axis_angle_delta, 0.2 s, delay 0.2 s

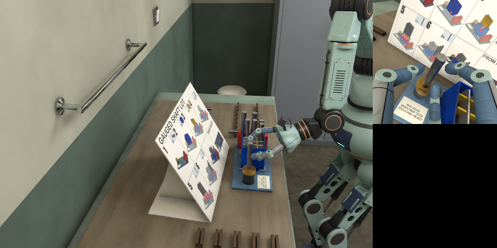R 508 212 135, 91 -10 -41, -17 -97 -15, 40, tips 0 -28 146, 24 14 146, -24 14 146. Base. Camera 873 1107 750, -15 -87 -47, -98 18 -3

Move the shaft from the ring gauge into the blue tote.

position: 0.1 0.1 1.1; rotation: 0.55 0.80 0.25 28.3; gripper: 4.0; thumb: 0.0 0.0 0.0; index: 0.0 0.0 0.0; middle: 0.0 0.0 0.0
base: 0.0 0.0 0.0
